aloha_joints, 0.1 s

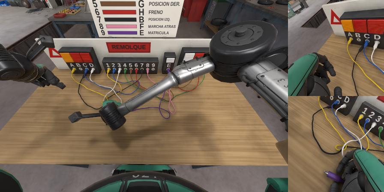R joints 100 0 -116 110 -140 63 -57, 353 175 -1, -5 25 -97, 98 22 0, 13, tips 17 27 106, 17 67 108, 6 43 74, -10 40 66, -22 39 59. L joints 130 92 -123 135 -129 82 -79, 435 351 139, 19 -16 -97, -64 -77 0, 13, tips 17 -27 106, 18 -67 108, 6 -44 74, -10 -41 66, -22 -39 59. Torso joints 256. Base. Head 0 46. Camera 128 0 451, 61 0 -79, 0 -100 0
[2.265, 1.614, -2.147, 2.365, -2.253, 1.430, -1.376, 0.14, 0.017, -0.027, 0.106, 0.018, -0.067, 0.108, 0.006, -0.044, 0.074, -0.010, -0.041, 0.066, -0.022, -0.039, 0.059, 1.750, 0.007, -2.033, 1.914, -2.444, 1.101, -0.998, 0.14, 0.017, 0.027, 0.106, 0.017, 0.067, 0.108, 0.006, 0.043, 0.074, -0.010, 0.040, 0.066, -0.022, 0.039, 0.059, 0.256, 0.000, 0.000, 0.000, 0.000, 0.799]

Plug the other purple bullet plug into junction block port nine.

[2.265, 1.614, -2.147, 2.365, -2.253, 1.430, -1.376, 0.14, 0.017, -0.027, 0.106, 0.018, -0.067, 0.108, 0.006, -0.044, 0.074, -0.010, -0.041, 0.065, -0.021, -0.039, 0.060, 1.743, 0.004, -2.040, 1.910, -2.453, 1.099, -0.994, 0.13, 0.017, 0.027, 0.106, 0.017, 0.066, 0.108, 0.006, 0.043, 0.074, -0.010, 0.040, 0.066, -0.021, 0.040, 0.059, 0.256, 0.000, 0.000, 0.000, 0.000, 0.798]
